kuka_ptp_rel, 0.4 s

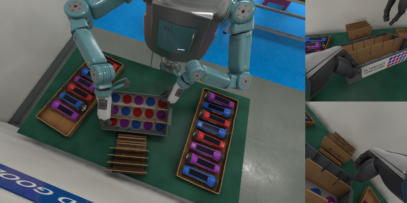R joints 97 33 -95 83 61 -56 48, 646 -151 965, 4 0 -100, 98 20 4, 22, tips 15 28 124, 21 66 125, 4 66 125. L joints 47 29 -52 124 36 -88 96, 443 33 920, -12 -59 -80, -92 -23 30, 0, tips 15 -40 123, 16 -53 125, 7 -45 63. Torso joints 292. Base. Camera 775 65 1642, -37 -8 -93, -33 94 5

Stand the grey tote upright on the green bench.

R: PTP_REL {A1 -0.61, A2 0.93, A3 -0.15, A4 -3.96, A5 5.20, A6 2.37, A7 -7.77}
L: PTP_REL {A1 -7.44, A2 1.39, A3 -8.08, A4 5.47, A5 -20.52, A6 4.47, A7 2.48}
SET_torso({t1 0.9})
